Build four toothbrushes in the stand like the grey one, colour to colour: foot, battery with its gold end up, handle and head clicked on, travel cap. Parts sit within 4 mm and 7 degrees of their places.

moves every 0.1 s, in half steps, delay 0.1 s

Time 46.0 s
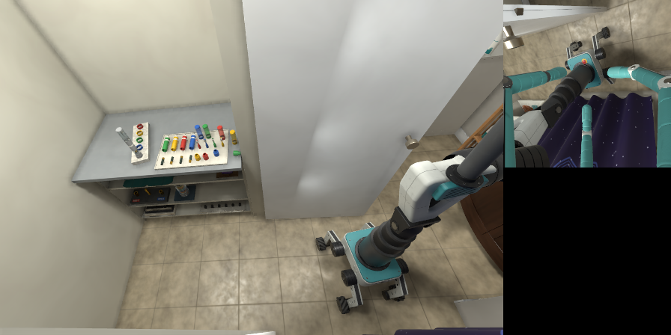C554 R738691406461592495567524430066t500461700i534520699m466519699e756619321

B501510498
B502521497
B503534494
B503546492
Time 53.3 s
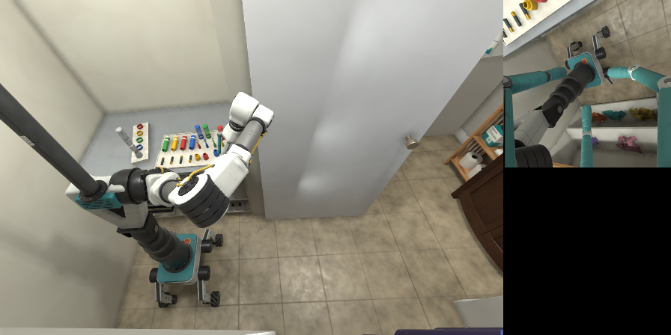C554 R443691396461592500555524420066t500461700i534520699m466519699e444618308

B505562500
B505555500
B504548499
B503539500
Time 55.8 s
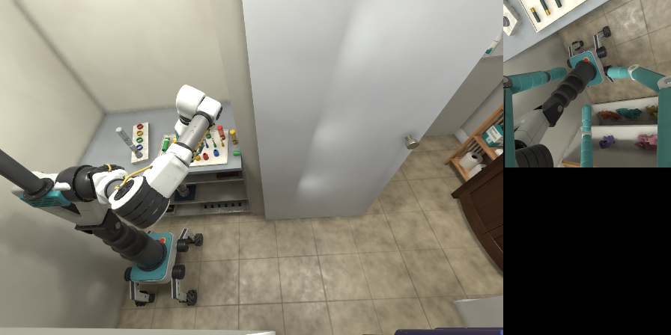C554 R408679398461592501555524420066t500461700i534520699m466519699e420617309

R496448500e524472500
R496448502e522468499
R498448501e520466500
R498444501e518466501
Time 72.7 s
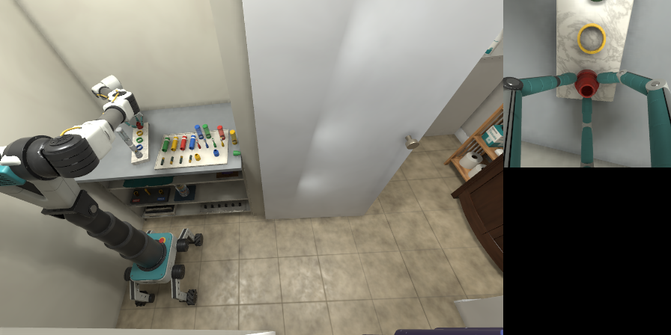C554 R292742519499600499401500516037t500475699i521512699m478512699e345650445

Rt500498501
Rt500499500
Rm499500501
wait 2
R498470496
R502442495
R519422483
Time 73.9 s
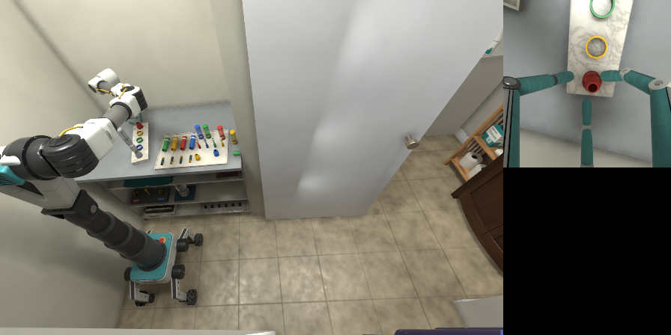C554 R297729515499600499401499515044t500472699i524514700m475514700e359645447

R615470419498488501500
R616478416497488499500
R616482416497488499500
R616486416497486499500
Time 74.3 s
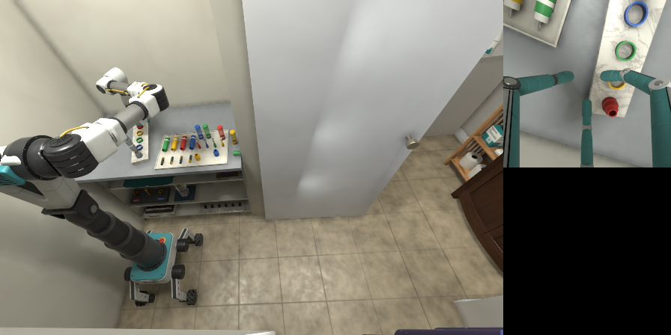C554 R318723501499600500400499508044t500472699i524514700m475514700e390642439

R617490418497486499500e623486432
R617492418500486500500
R617494418500486500500
R618498415500486500500
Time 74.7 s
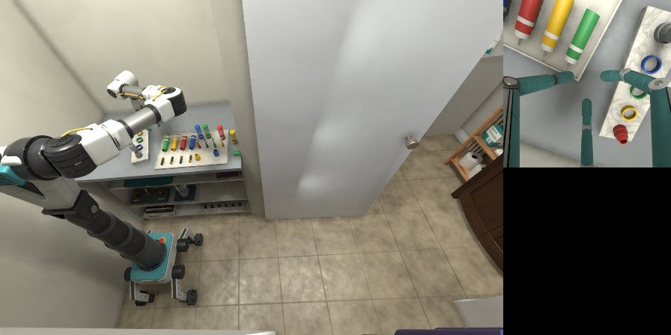C554 R338722488499600500400499500044t500472699i524514700m475514700e411640426

R619500417497486499500
R617502418497486499500
R617506418499486498500
R617510418499488498500
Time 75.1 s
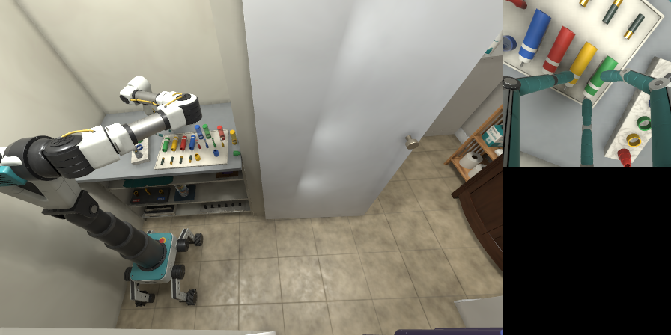C554 R358722474499600500400499492044t500472699i524514700m475514700e427639410

R617512418500488500500
R615516419500490500500
R615522419500490500500
R611532420499492498500
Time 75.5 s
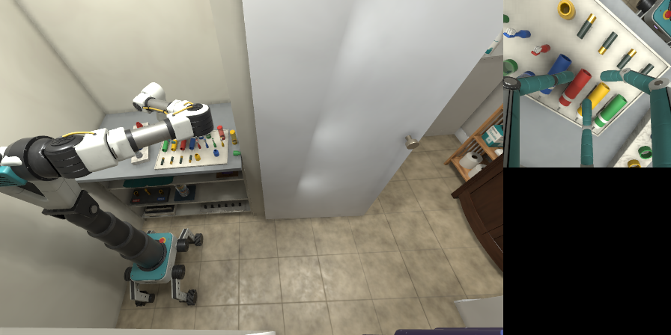C554 R377725461499600500401499485044t500472699i524514700m475514700e439636390

R605542425
R580550443
R553554461500498500500
R526540480
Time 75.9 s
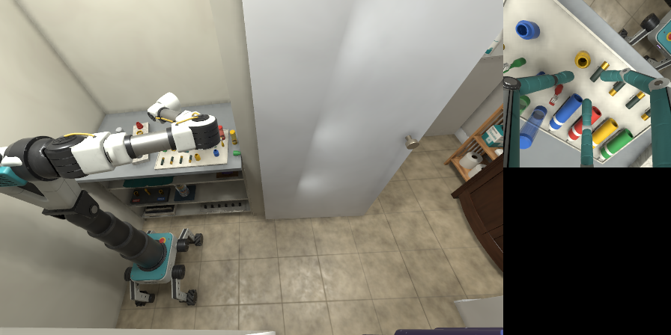C554 R394732450500600500402500483044t500472699i524514700m475514700e444634376

hold
hold
hold
hold
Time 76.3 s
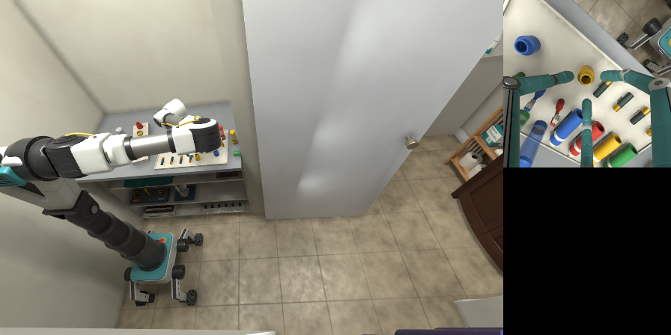C554 R396736448500600500402500482044t500472699i524514700m475514700e444634375

hold
hold
R496498500
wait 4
R499512498
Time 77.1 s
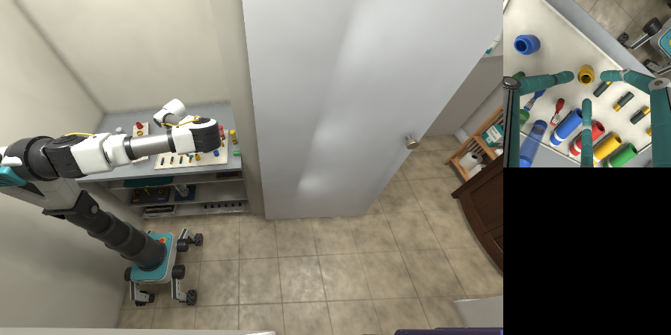C554 R396736448500600500402500482044t500472699i524514700m475514700e444634376

R500528500
R500542500e495510513
R499546498e495508513
R499540498
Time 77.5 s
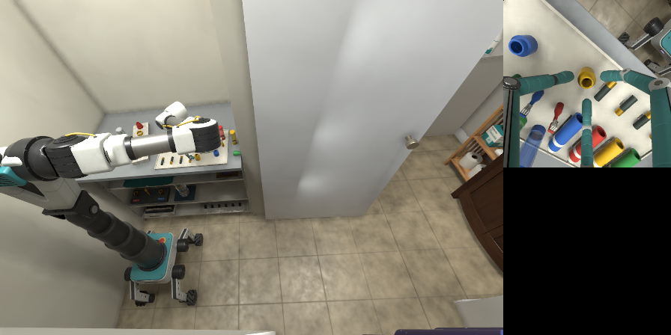C554 R396742449500600500402500482044t500472699i524514700m475514700e443635377

R499532498
R498520496
hold
hold
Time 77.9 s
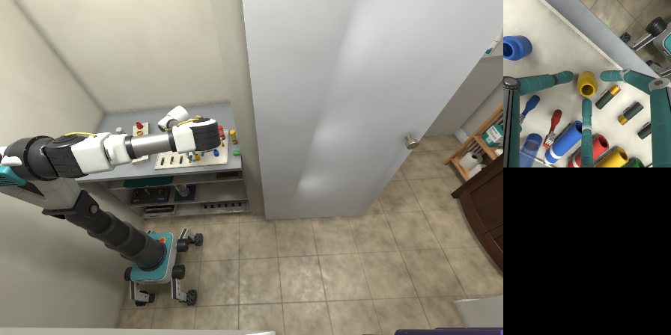C554 R397747449500600500402500482044t500472699i524514700m475514700e443636378

hold
R497496499
hold
Rt500505500i495497500m506497500
Rt500511500i490494500m510495500
Rt500504499i494496498m506497498
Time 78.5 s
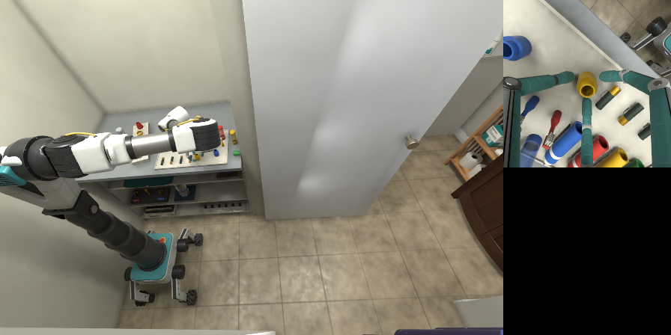C554 R397747449500600500402500482032t500478699i519511700m481511700e443636379

Rt500501500i499499500m502499500
Rt500502500i497499499m503498499
Rt500509498i489494497m511494497
Rt500515496i482490494m518490494
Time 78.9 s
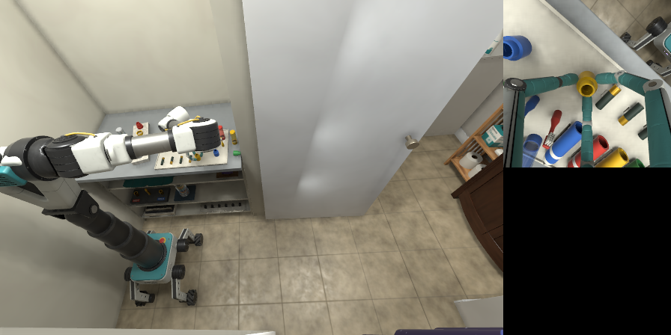C554 R397747449500600500402500482025t500481699i516510699m484509699e443636379

Rt500516495i479487492m521488492
hold
hold
R497472499t500515495i479488492
R492444501
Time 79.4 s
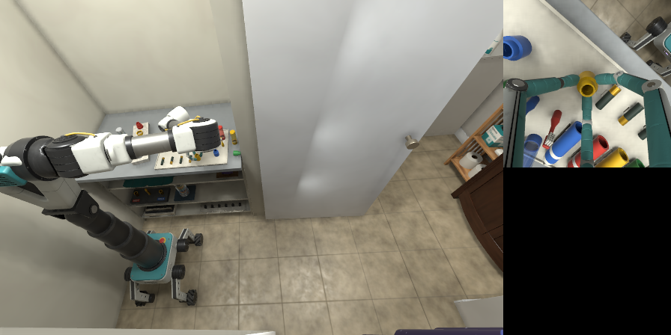C554 R397747449500600500402500482023t500482699i516509699m485508699e443636379

R471422513
R443420525499498498500
R413428545499496498500
R393438556497494499500
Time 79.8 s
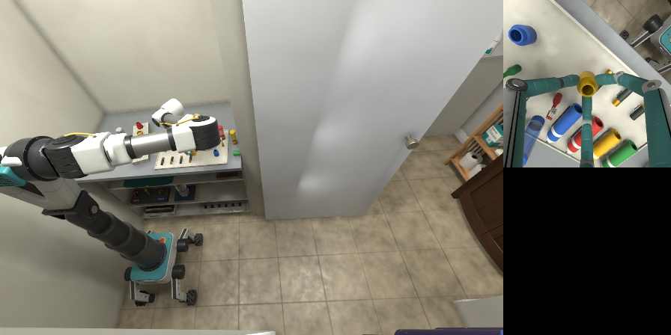C554 R390734452500600500402500481023t500482699i516509699m485508699e442635382

R381448562497494499500e458512602
R377454563498494501500
R375462564500494500500m520490492
R375466564500492500500
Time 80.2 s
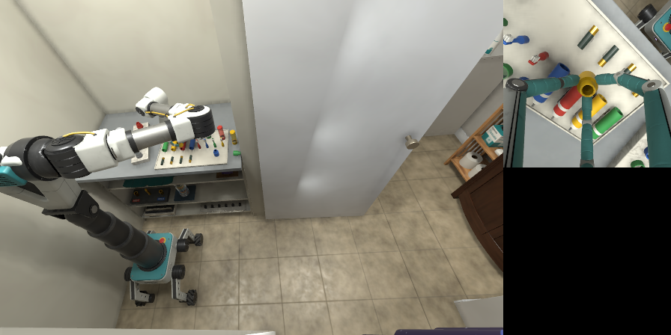C554 R370727463500600499402500478023t500482698i516509699m485509699e433638400

R373472565500492500500
R372476566500492500500
R372478566500492500500e407506602
R372480566500492500500e404504595
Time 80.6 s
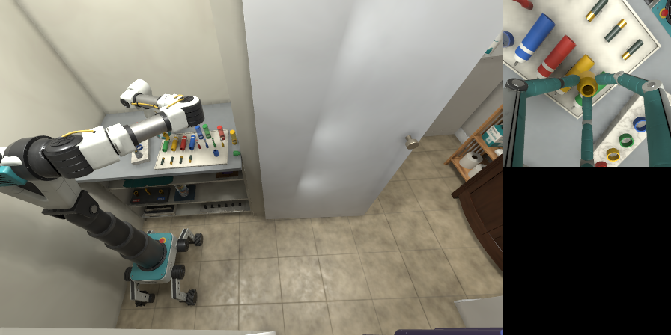C554 R352723473500600498403500474023t500482698i516509699m485509699e424640414

R372484566500492500500e399502588
R372486566502492499500e392504583
R372490566e385504577
R372496566500494500500e378504571
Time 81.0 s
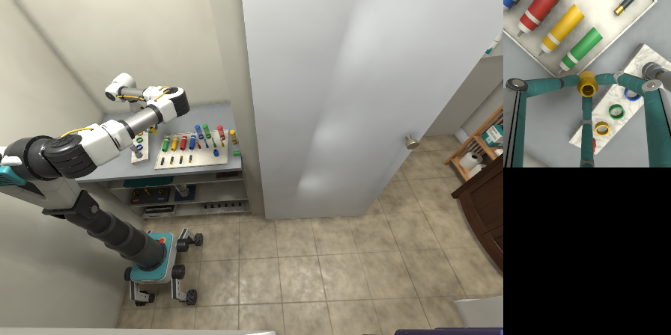C554 R331721484501600498405500470023t500482698i516509699m485509699e406640430

R372500566500494500500
R372506566501494502500t500514496i479487491m521491492
R373516565
R382528559503496501500
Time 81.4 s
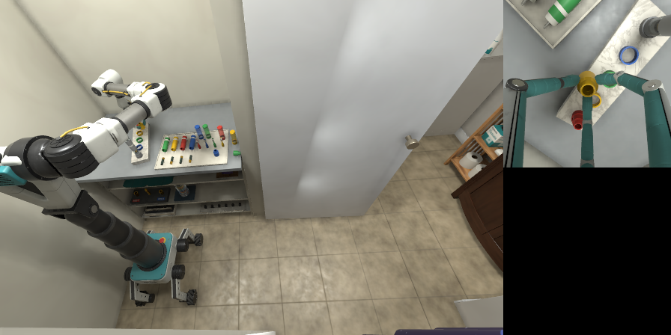C554 R308722497500600497406499466023t500482699i516509699m486509699e380641443

R408542545
R439548529
R472538515
R489520505
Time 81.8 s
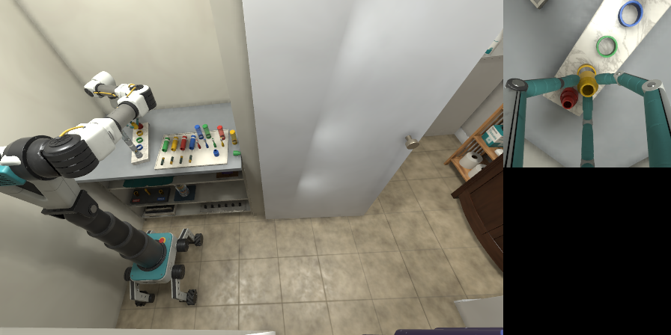C554 R295729504501600497406500465023t500482699i516509699m486509699e365645446

R497506499
hold
hold
hold
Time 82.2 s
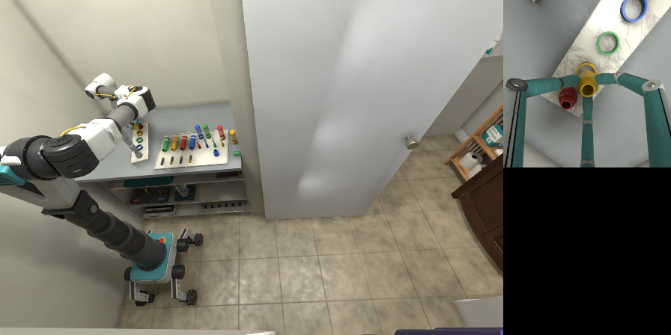C554 R295730504500600498406500465023t500482699i516509699m486509699e364646446

R501508497
R502520499499502498500
R502534499
R499540498e488516497
R498538496500500500500i478488491m520490492e490514498
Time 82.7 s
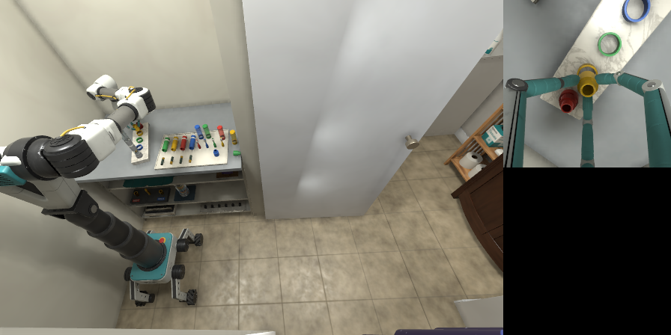C554 R296733504501600498406500466023t500482699i516509699m486509699e364647445

R498528496
R497524497
R497522499
R499518498
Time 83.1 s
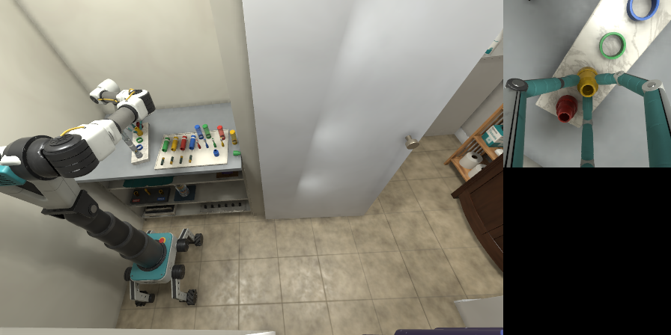C554 R296740504501600497406500466023t500482699i516509699m485509699e362650445

hold
R498502496
hold
hold
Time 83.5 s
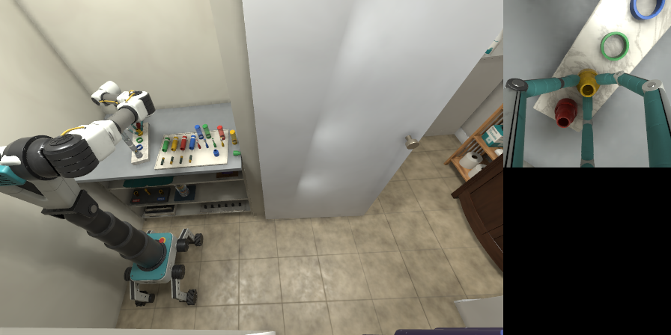C554 R296742504501600497406500466023t500482699i516509699m485509699e362651445

hold
hold
hold
R498498496
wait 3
Rt500507498i489494496m510495496
Rt500499500i500500501m500500501
Ri501500500m499500500
Rt500499500i501501500m499501500
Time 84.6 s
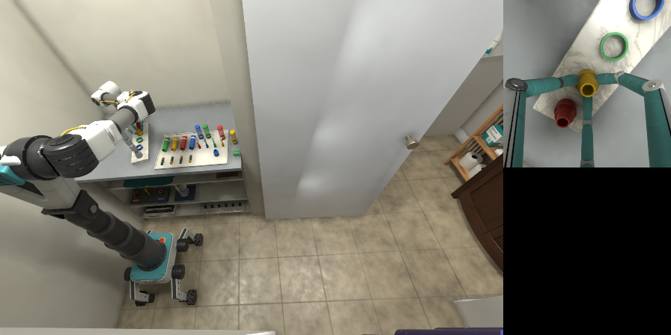C554 R296741504501600497406500466026t500481699i517510700m484510700e362651445

Rt500498500i501501500m499501500
Rt500497500i502501500m498501500
Rt500493500i506503500m493504500
hold
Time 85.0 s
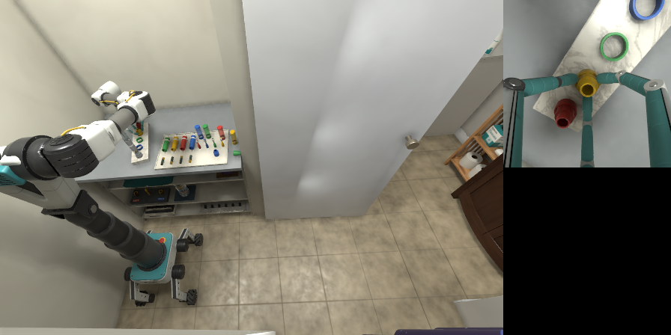C554 R296742504501600497406500466033t500476699i520512700m481512699e362651445

Rt500496501
Rt500498501m498501500
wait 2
R499470498
R503444497
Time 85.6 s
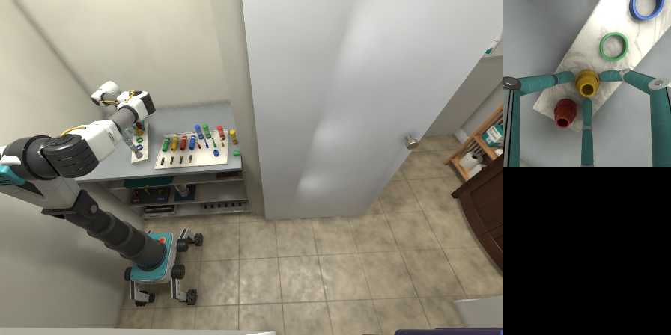C554 R296742504501600497406500466043t500472700i524514700m476514699e362651445

R521426488
R545426478500498500500
R579436467500496500500
R606448458e618468476
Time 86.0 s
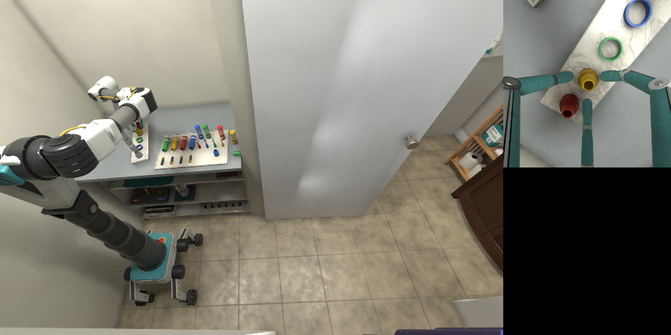C554 R300731502501600498406500465043t500472700i524514700m476514699e372646444

R622460450500496500500
R627470446498496501500
R628478443498494501500
R629482445498494501500
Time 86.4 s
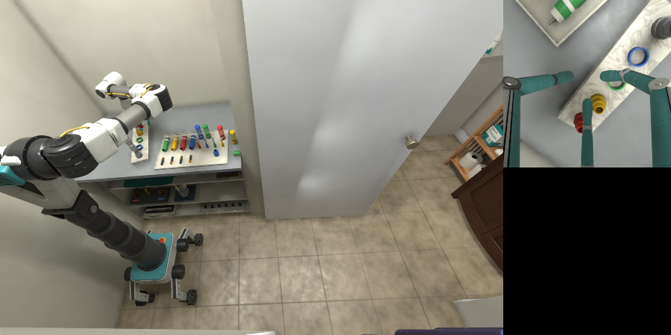C554 R320724494500600498407499463043t500472700i524514700m476514699e394642437

R631486446499494498500
R631488446499494498500
R629490445499492498500e606482418
R629492445500492500500e600480414
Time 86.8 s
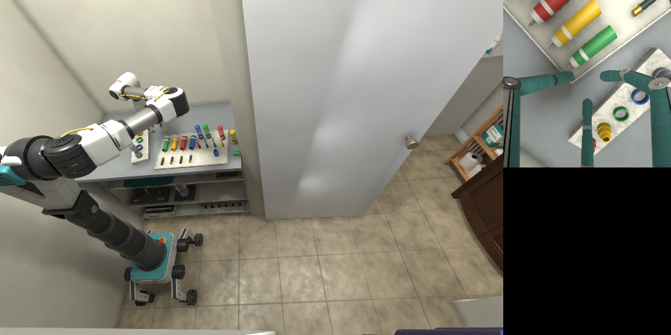C554 R339723487500600499408500460043t500472700i524514700m476514699e408640428

R629494445500494500500e595480408
R631498446500494500500e587484405
R631500446500494500500e581482401
R629502445500494500500
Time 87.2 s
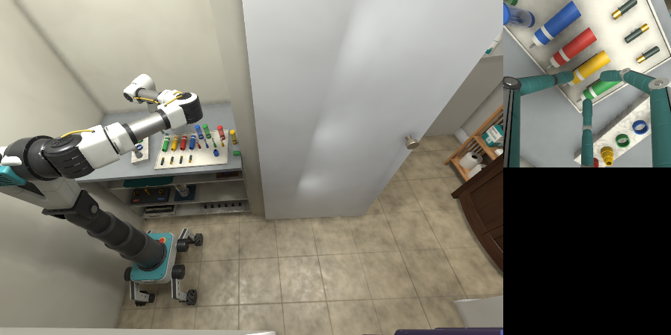C554 R364722477500600499410500456043t500472700i524514700m476514699e428637409

R629504445500494500500
R629506445500494500500
R631510446500494500500
R630512447500494500500
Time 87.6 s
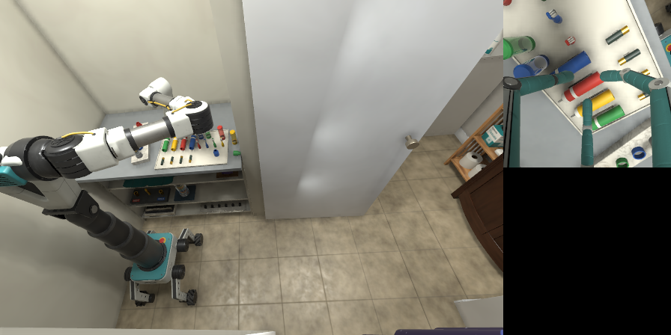C554 R386723469500600500412499453043t500472700i524514700m476514699e438634392

R629518445
R627522446500496500500
R626530449
R617540453
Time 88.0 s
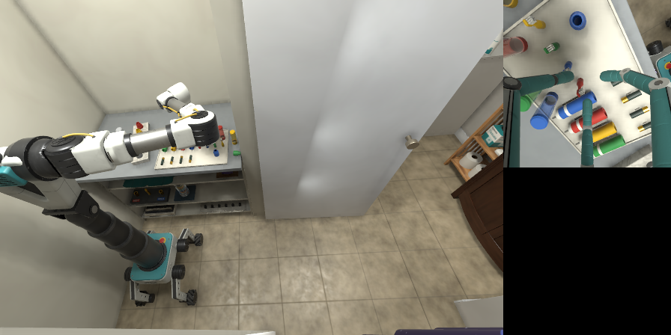C554 R407727460499600499413499450043t500472700i524514700m476514699e444631377

R590548462501498497500
R559552474
R528538485
hold
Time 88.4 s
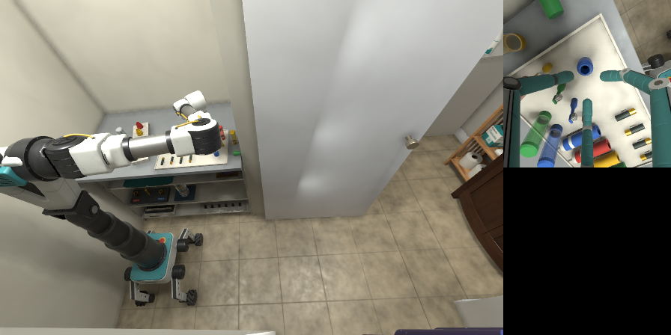C554 R421734454500600500414499449043t500472700i524514700m476514699e445630371

hold
R497498497500500500500
hold
hold
R498512501
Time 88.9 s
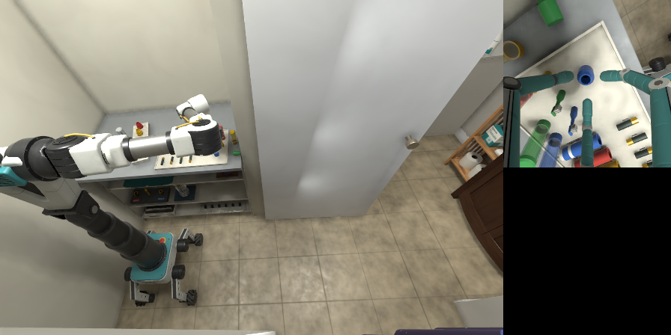C554 R423736454500600500414500449043t500472700i524514700m476514699e445631370

R499528503
R498542501
R498546501
R497542499
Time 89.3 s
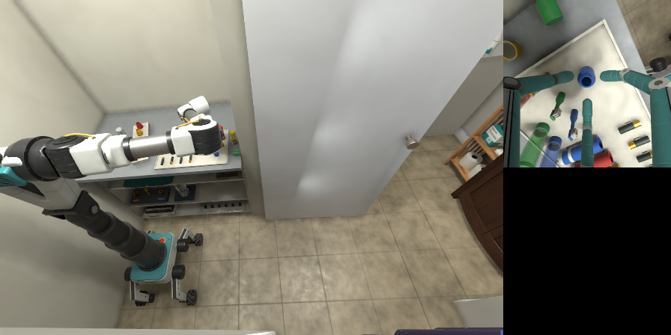C554 R423741454500600500414500449043t500472700i524514700m476514699e445633373

R497532497502500499500
R498518496
hold
hold
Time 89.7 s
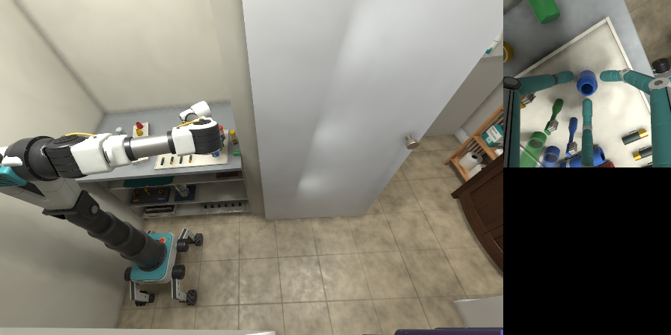C554 R423747454500600500414500449043t500472700i524514700m476514699e444634374

R497498499
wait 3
R497496499
hold
hold
R497496499t500506500i495497500m504497500
Rt500511500i491495500m509494500
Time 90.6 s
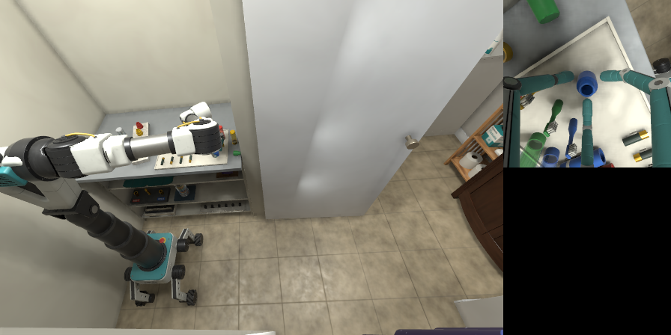C554 R423747454500600500414500449041t500473700i523513700m477514699e444634374

Rt500504499i495497499m504497499
Rt500509497i489493496m511493496
Rt500503500i497498500m503499500
Rt500504499i495498499m505498499
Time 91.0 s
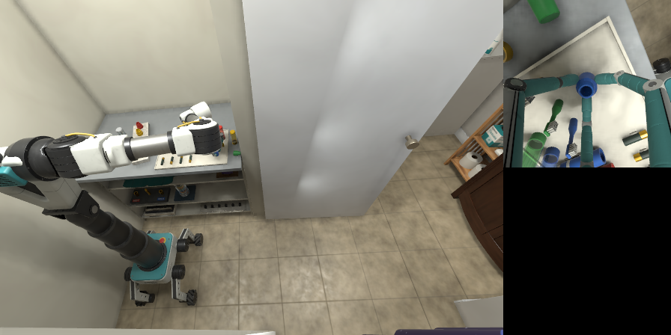C554 R423747454500600500414500449025t500481699i516509699m483510698e444634374

Rt500509497i487493496m512493496
Rt500515495i479488492m520488492
Ri480489492
hold
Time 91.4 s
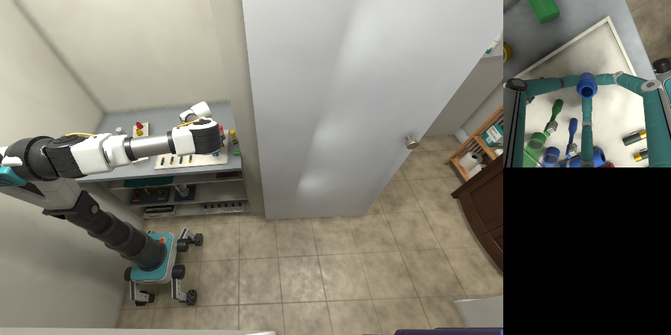C554 R423747454500600500414500449023t500483698i515508699m483509699e444634374

Rm520488492
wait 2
R496468500
R489440500500498500500
R467408506500492500500
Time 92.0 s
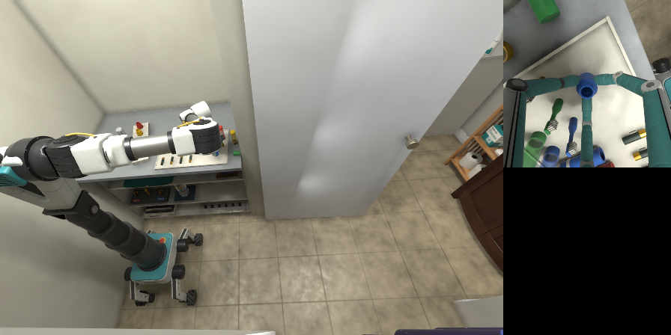C554 R423743455500600500414500449023t500483698i515508699m483509699e444633373

R442396506500484500500
R412394515500476500500e498484516
R394402516500470500500e493488534
R379414518499466498500e488492551
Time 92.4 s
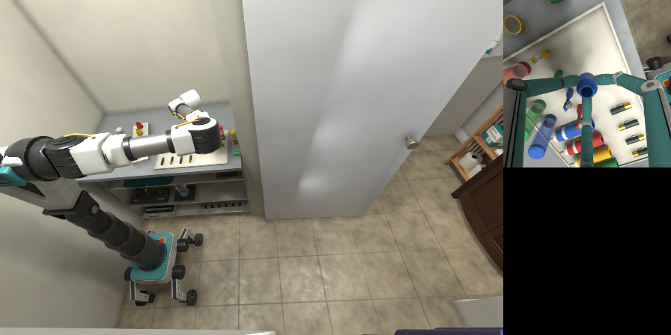C554 R411727457500600501420500440023t500483698i515508699m483509699e444630374

R373424519499464498500t500513496i481491493m521489492
R365436520497464499500
R363444521498462501500
R358454521500462500500
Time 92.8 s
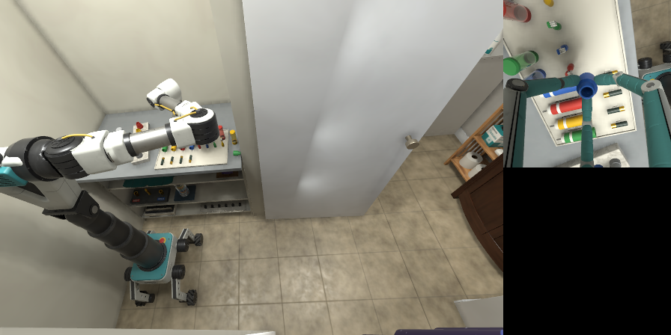C554 R390716461501600500434500425023t500483698i515509699m483510699e441631386

R357460522500460500500
R354466521500460500500
R354472521500460500500e442504600
R355478523500462500500e432504602
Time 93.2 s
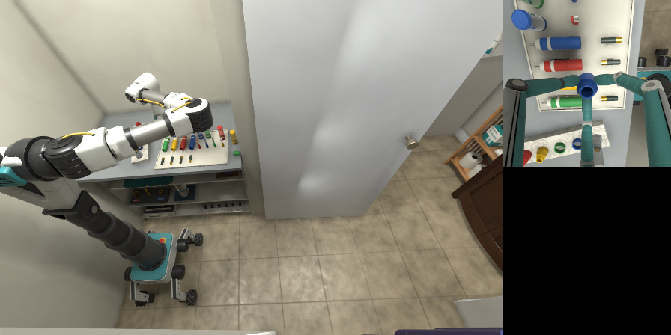C554 R366710465501600500453500412023t500483698i515509699m483510699e433632403

R353484523500464500500e422502605
R353492523500466500500
R353500523500468500500
R353508523500470500500
